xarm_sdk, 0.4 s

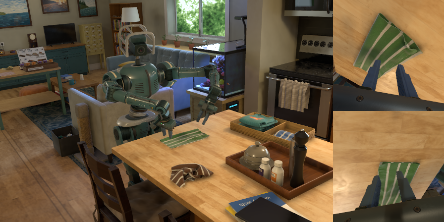R 539 -144 94, -26 28 -92, -93 -32 16, 32. L 509 132 93, -9 -49 -87, 94 25 -24, 32. Base. Camera 1942 -1122 843, -77 54 -33, 59 81 -5
right.set_servo_cartesian([539.0, -143.7, 94.4, 170.1, 20.3, -74.4])
right.set_gripper_position(246)
left.set_servo_cartesian([509.1, 132.1, 93.3, -164.5, 26.0, 112.0])
left.set_gripper_position(246)
base.move(0.0, 0.0, 0.0)

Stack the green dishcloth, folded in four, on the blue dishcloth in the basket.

right.set_servo_cartesian([536.4, -137.8, 94.6, 174.2, 19.1, -58.9])
left.set_servo_cartesian([491.7, 107.1, 95.4, -166.2, 22.8, 121.8])
base.move(0.1, -0.1, 0.0)
